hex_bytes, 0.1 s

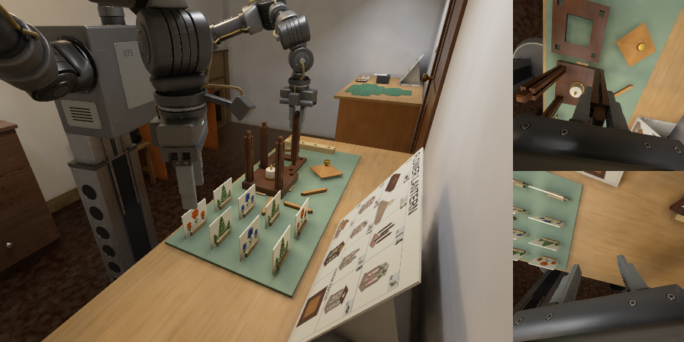R -101 226 376, 0 100 0, 4 0 -100, 58. L 133 301 909, 0 100 0, 88 0 -47, 22. Base. Camera 1312, 0 46 89, 100 1 0

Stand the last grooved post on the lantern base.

8008008008008008007857B87FE813800800800FFF800800800
